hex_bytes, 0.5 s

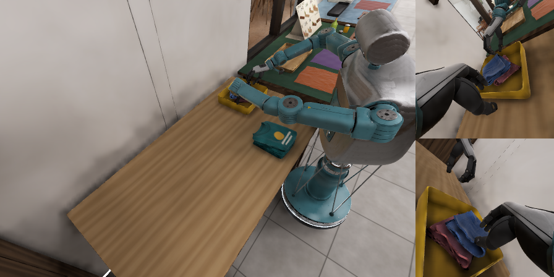R 232 816 1201, -43 90 -7, -89 -44 -15, 25, tips 15 27 124, 21 66 125, 4 67 125. L 119 784 995, 0 99 17, -3 17 -99, 47, tips 15 -16 124, 21 -78 125, 4 -78 125. Base. Camera 1719, -5 75 66, 100 7 0

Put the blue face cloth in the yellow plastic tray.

7D37BD85D7BE81D7CFB908027F280080080C8008008137F7800800800800800800827800800800800800800800800800800800800
